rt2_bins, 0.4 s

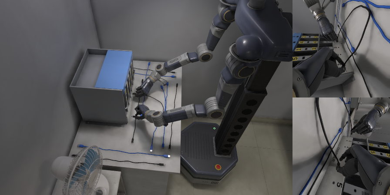R 583 -56 51, 80 1 -60, 0 100 2, 10, tips 15 29 124, 15 64 125, 7 44 74, -10 41 65, -22 40 58. L 555 147 70, 70 1 -71, -7 100 -5, 0, tips 15 -36 124, 16 -57 126, 7 -44 66, -10 -42 58, -22 -41 53. Base. Camera 384 950 1234, 9 -63 -77, -99 -11 -2

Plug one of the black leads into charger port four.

0 113 128 142 128 128 128 229 128 129 128 128 128 128 128 128 128 128 127 129 128 127 129 128 128 128 128 128 128 255 128 128 128 128 128 128 128 128 128 128 128 128 128 128 128 128 128 128
